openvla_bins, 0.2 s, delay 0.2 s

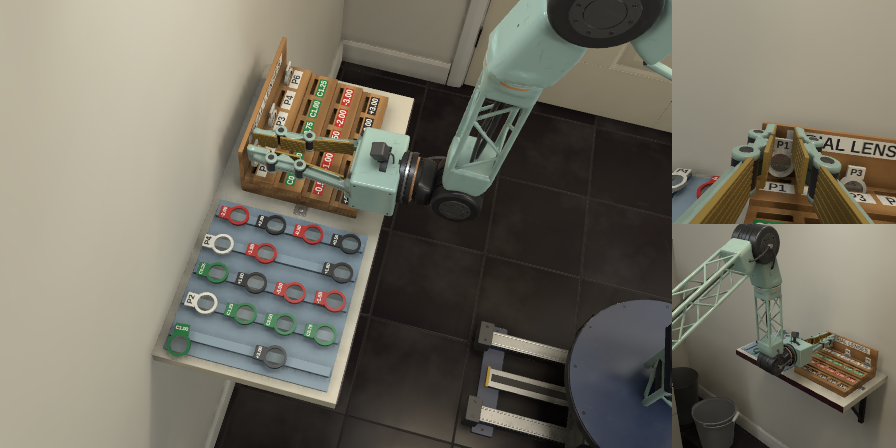R -123 -133 1266, -97 -22 12, 25 -84 49, 22. Base. Camera 1146, 6 -48 -87

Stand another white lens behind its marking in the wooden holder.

126 130 133 128 129 127 19 128 128 128
